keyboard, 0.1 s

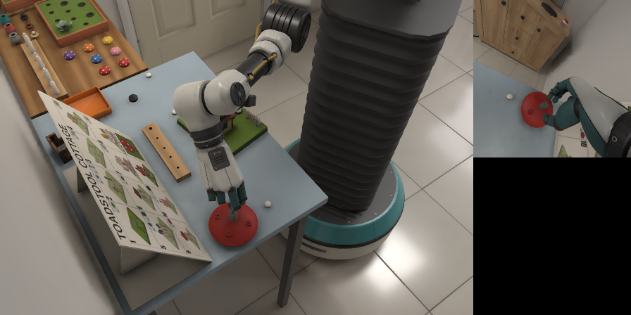R -28 778 482, 1 100 1, 42 0 -91, 32, tips 15 23 125, 24 70 126, 6 70 125, -10 40 66, -21 39 59. Base. Camera 1684, -2 80 60, 100 2 0

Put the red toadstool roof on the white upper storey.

> d2 f4 s4 x1
